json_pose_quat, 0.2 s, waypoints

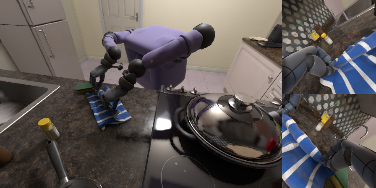R 631 169 38, 25 1 -97, 97 8 25, 0, tips 17 33 106, 26 42 107, 7 42 107. L 645 372 46, 14 -1 -99, -99 6 -14, 0, tips 17 -30 107, 26 -41 107, 7 -41 107. Camera 784 766 430, -48 -63 -61, -80 60 1
{"right": {"position": [0.631, 0.169, 0.038], "rotation": [0.087, 0.674, 0.728, 0.089], "gripper": 0.000, "thumb": [0.017, 0.033, 0.106], "index": [0.026, 0.042, 0.107], "middle": [0.007, 0.042, 0.107]}, "left": {"position": [0.645, 0.372, 0.046], "rotation": [0.049, -0.685, 0.725, -0.052], "gripper": 0.000, "thumb": [0.017, -0.030, 0.107], "index": [0.026, -0.041, 0.107], "middle": [0.007, -0.041, 0.107]}}

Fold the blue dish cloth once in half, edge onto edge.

{"right": {"position": [0.646, 0.168, 0.008], "rotation": [0.095, 0.677, 0.723, 0.094], "thumb": [0.021, 0.066, 0.087], "index": [0.026, 0.021, 0.092], "middle": [0.007, 0.030, 0.100]}, "left": {"position": [0.665, 0.371, 0.011], "rotation": [0.054, -0.680, 0.729, -0.059], "thumb": [0.018, -0.050, 0.099], "index": [0.026, -0.028, 0.100], "middle": [0.007, -0.033, 0.103]}}
